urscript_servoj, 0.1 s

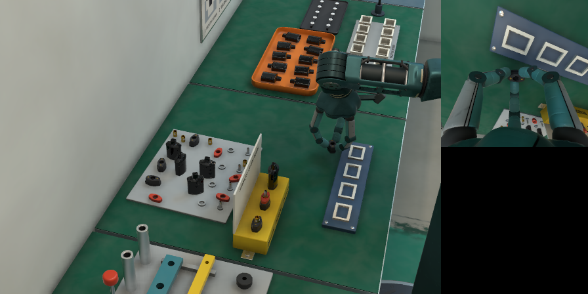R joints -57 -12 106 -39 -106 -77, 246 133 44, 0 0 -100, -61 80 0, 19, tips 0 -17 152, 15 9 152, -16 9 152. Torso joints 798. Base. Camera -737 895 979, 71 -34 -62, -43 -90 0
servoj([-0.9918, -0.2108, 1.8510, -0.6793, -1.8454, -1.3519])
rq_move(223)
set_thumb([0.000, -0.017, 0.152])
set_index([0.015, 0.009, 0.152])
set_middle([-0.016, 0.009, 0.152])
set_torso([0.798])
set_base([0.000, 0.000, 0.0000])

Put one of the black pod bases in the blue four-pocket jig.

servoj([-0.9406, -0.2764, 1.9004, -0.6575, -1.8934, -1.2614])
rq_move(249)
set_thumb([0.000, -0.013, 0.150])
set_index([0.009, 0.008, 0.150])
set_middle([-0.009, 0.006, 0.149])
set_base([0.000, 0.000, 0.0005])
